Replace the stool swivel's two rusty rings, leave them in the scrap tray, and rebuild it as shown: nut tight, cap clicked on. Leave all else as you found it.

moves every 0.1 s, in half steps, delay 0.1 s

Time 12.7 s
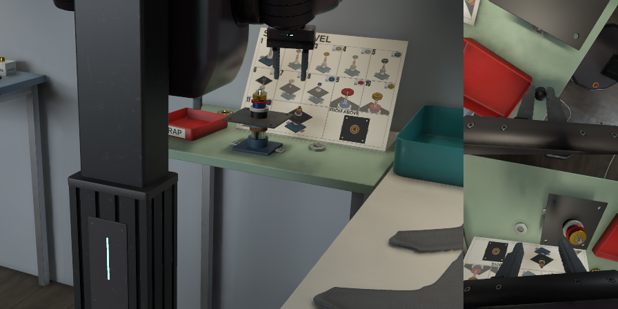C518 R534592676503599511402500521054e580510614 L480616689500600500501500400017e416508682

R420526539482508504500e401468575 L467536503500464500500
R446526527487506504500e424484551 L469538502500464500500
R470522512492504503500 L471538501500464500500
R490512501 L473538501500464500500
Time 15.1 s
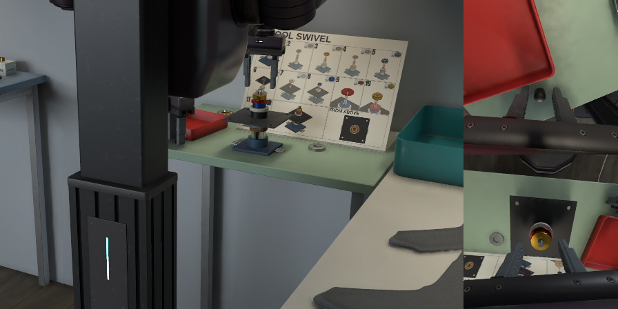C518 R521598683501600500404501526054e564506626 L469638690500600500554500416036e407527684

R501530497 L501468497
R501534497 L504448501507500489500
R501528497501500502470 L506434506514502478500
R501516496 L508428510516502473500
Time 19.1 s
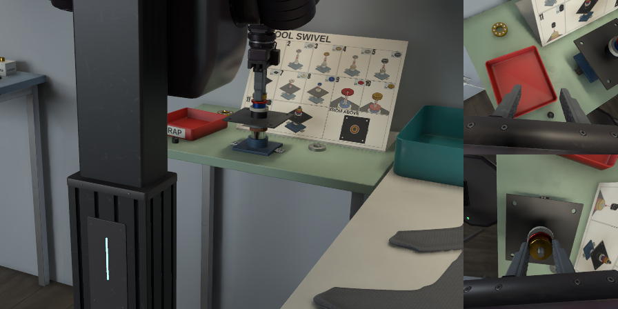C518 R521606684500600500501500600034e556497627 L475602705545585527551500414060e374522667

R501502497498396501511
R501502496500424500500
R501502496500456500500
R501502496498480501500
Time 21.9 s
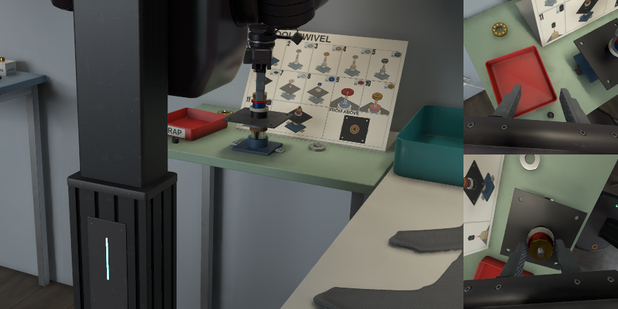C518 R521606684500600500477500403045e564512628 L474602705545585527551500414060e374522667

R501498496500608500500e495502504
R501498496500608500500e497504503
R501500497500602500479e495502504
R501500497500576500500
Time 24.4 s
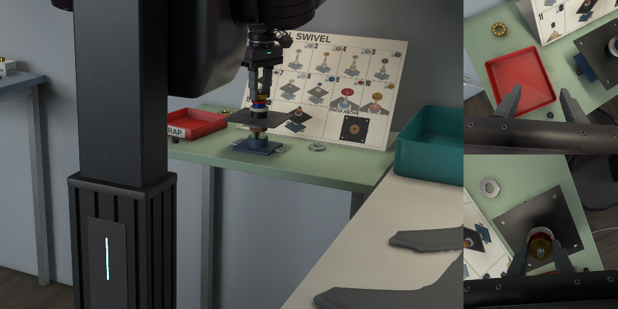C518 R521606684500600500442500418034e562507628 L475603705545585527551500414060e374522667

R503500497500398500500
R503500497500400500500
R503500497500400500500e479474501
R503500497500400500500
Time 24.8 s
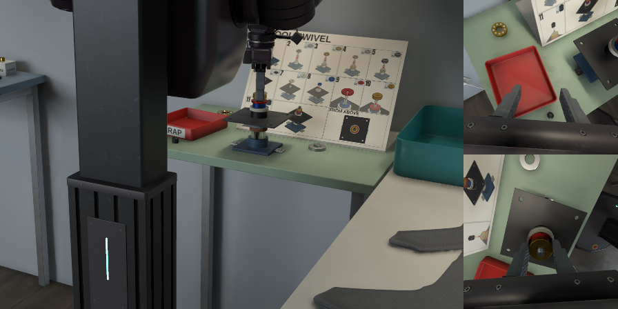C518 R521606683500600500516500401034e558500627 L475603705545585527551500414060e374522668

R503500497500400500500
R503500497500398500500e487490500
R503500497500398500500e499504503
R501500497500400500500e499504503
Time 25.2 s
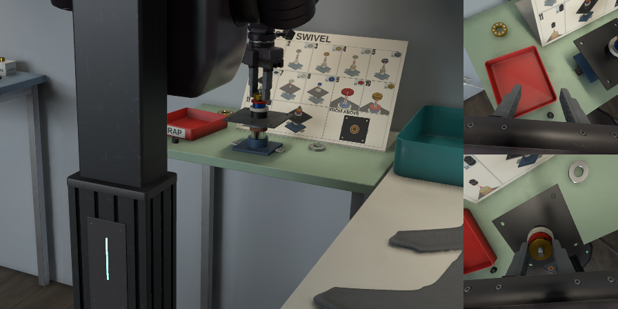C518 R521605683500600500580500441034e556498627 L475603705545585527551500414060e374522668

R501500497500400500500e497502503
R501500497500398500500e497504503
R501500497500398500500e497504503
R501500497500400500500e499504503
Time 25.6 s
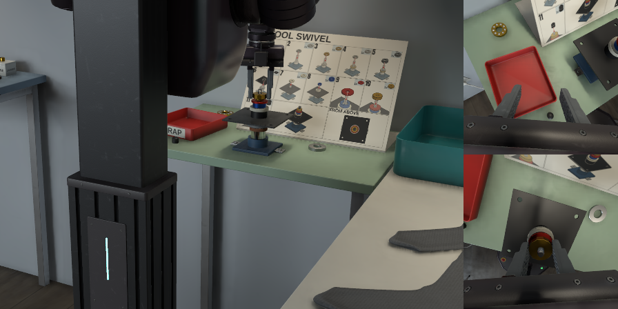C518 R521605683500600500599500513034e556497627 L475603705545585527551500414060e374522668

R501500497500400500500e499504503
R501502497498398501500e497504503
R501502497498398501500e497504503
R501502497498400501500e497504503
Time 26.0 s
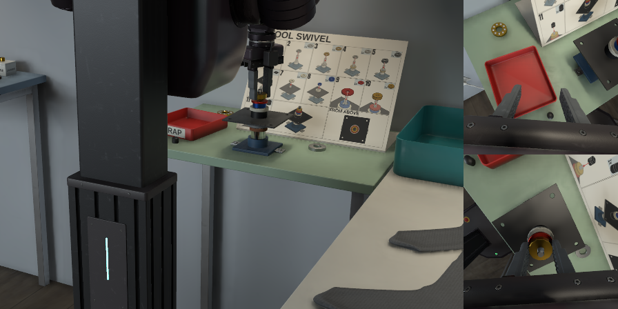C518 R521605683500600500562500579034e556497627 L475603705545585527551500414060e374522667

R501502497498400501500e494500502
R501502497498398501500e497502503
R501502497498398501500
R501502497498400501500 L501498497
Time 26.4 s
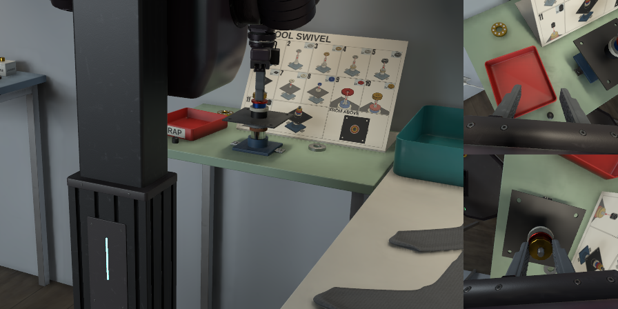C518 R521605684500600500490500599034e555496627 L475602705545585527551500414060e374522668

R501502497500404500511
R501502497500428500500
R503502497500456500500
R503500497500480500500
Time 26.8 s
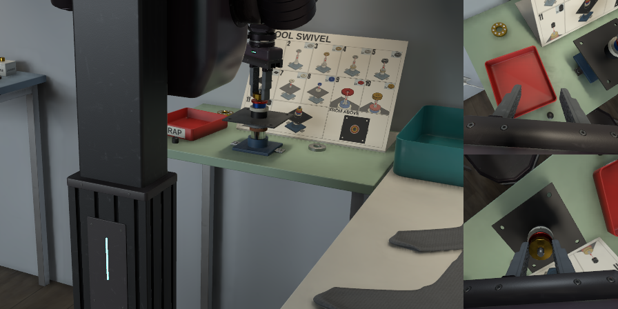C518 R521605684500600500434500575034e551492626 L475602705545585527551500414060e374522667

hold
R499496496500514500500
R499496496500534500500
R499498496500564500500
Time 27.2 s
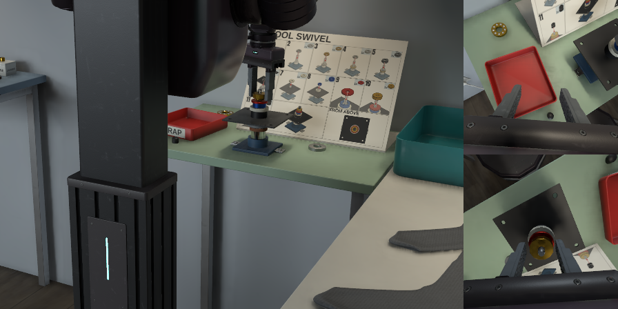C518 R521605683500600500436500577045e552493626 L475602705545585527551500414060e374522667

R501500497500594500500
R501500497500606500500
R501500497500608500500
R501498497500608500500
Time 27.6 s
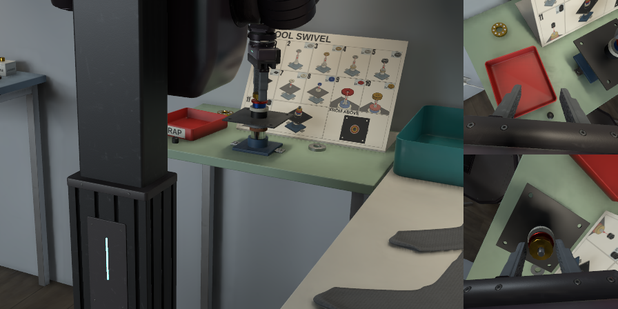C518 R521605683500600499501501600045e557499627 L475602705545585527551500414060e374522667

R501498497500608500500
R499500496500608500500
R501500497499608498500
R501498497499608498500
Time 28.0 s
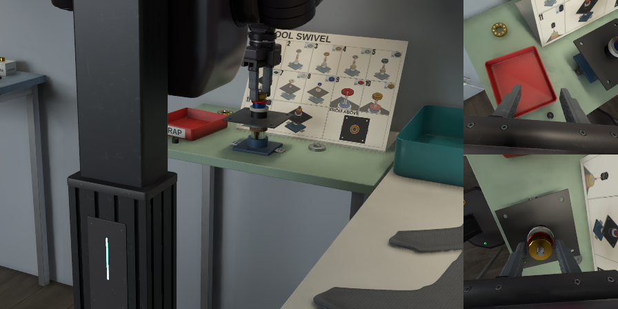C518 R521605683500600499574501567045e562506628 L475602705545585527551500414060e374522667

R501498497502608499500
R501500497502608499500
R501500496500608500500e503518503
R501498497500608500500e495502504
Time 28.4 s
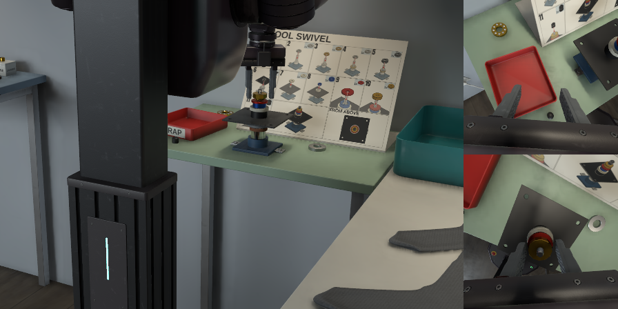C518 R521606683500600500600500491045e564512628 L475602705545585527551500414060e374522667

R499498498500608500500e494496502
R499498498500608500500e495502504
R501498496500608500500e497504503
R503498497500608500500e499504503
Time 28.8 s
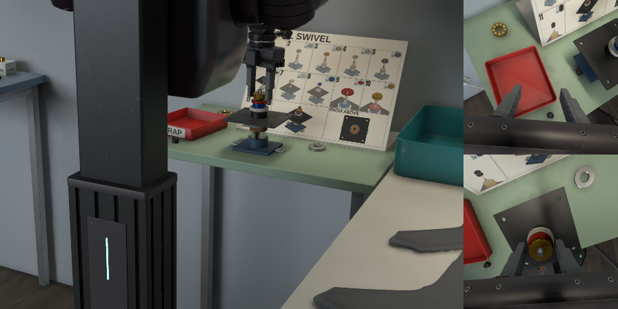C518 R521605684500600500561500420045e564511628 L475602705545585527551500414060e374522667

R501500497500608500500e494496502
R501500497500608500500
R501498496499608498500e497504503
R501498496500608500500e497504503
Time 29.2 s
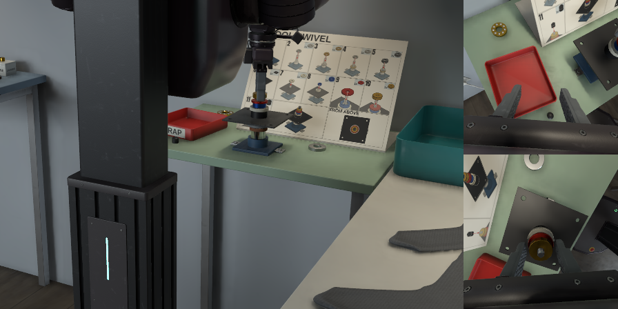C518 R521605683500600500483500402045e564511628 L475602705545585527551500414060e374522667

R499498498500608500500e495502504
R501500497500608500500e495502504
R501498497500604500479e494496502
R501498496500576500500
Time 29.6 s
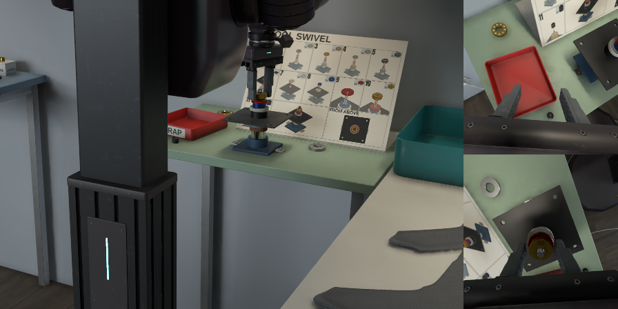C518 R521605684500600500416500446045e564511628 L475602705545585527551500414060e374522667

R501498497500544500500
R501500497500520500500
R501500497500506500500
hold
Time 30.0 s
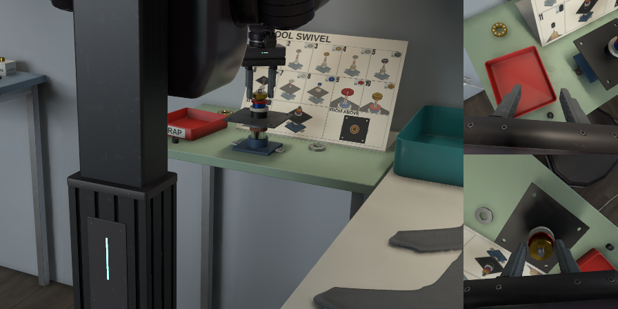C518 R521605683500600499404500473035e564512628 L475602705545585527551500414060e374522667

hold
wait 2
R501498497500486500500
R501498497500466500500
R501498497500434500500e488482502
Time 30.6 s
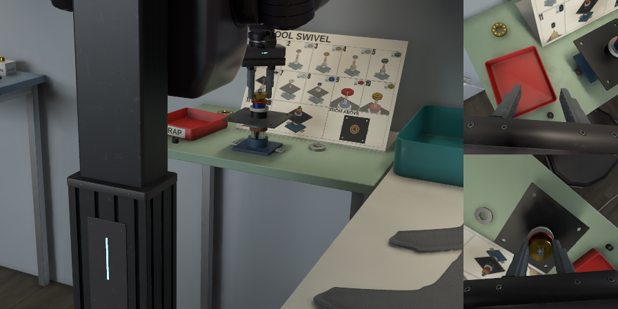C518 R521605683500600499406500466034e564511628 L475602705545585527551500414060e374522667

R501498497500406500500
R501498497500394500500e485472499
R501500497501392502500
R501500497501392502500e481472500
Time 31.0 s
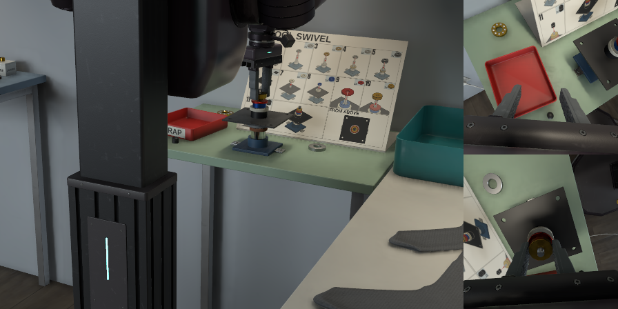C518 R521605683500600500451500413034e561506628 L475603705545585527551500414060e374522667

R501500497500392500500
R501500497500392500500
R501500497500392500500
R501500497500392500500
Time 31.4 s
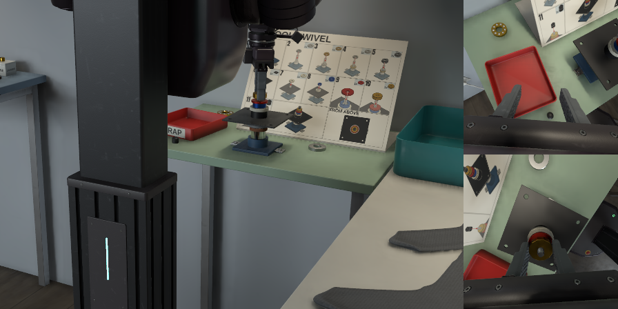C518 R521605684500600499530499405034e557499627 L475602705545585527551500414060e374522667

R501500497500390500500e485488501
R503500497500390500500e494498502
R503500497500392500500e501504502
R501500497501392502500e499504503
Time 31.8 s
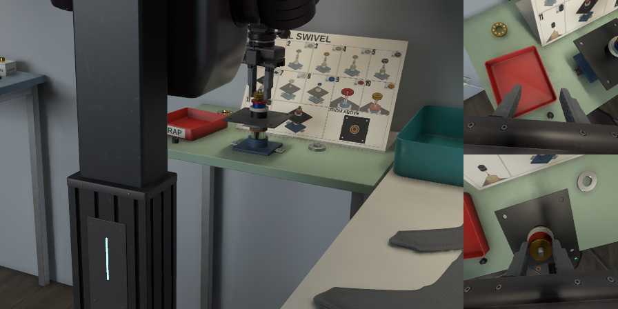C518 R521605684500600499591500459034e556497627 L475602705545585527551500414060e374522667

R501500497501392502500e499504503
R501500497501392502500e499502503
R501500497501392502500e499502503
R501500497500392500500e499504503
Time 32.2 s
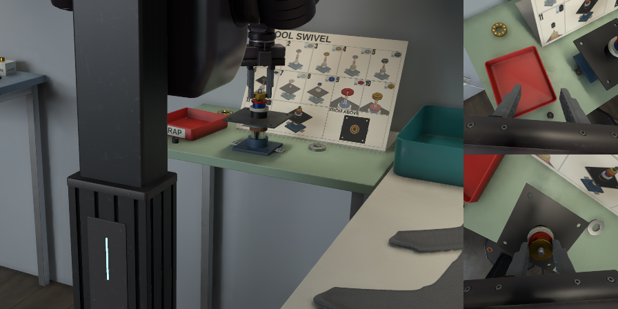C518 R521605684500600500592500539034e556497627 L475602705545585527551500414060e374522667

R501500497500392500500e501506502
R501500497501390502500e496502501
R503500497500392500500e494500502
R503500497500392500500e497506505
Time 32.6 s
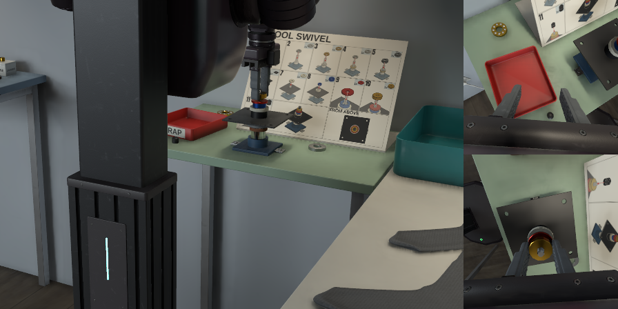C518 R521605684500600500534500594034e555497627 L475603705545585527551500414060e374522667

R503500497500390500500
R501500497500390500500
R501500497500396500511
R503500497500424500500
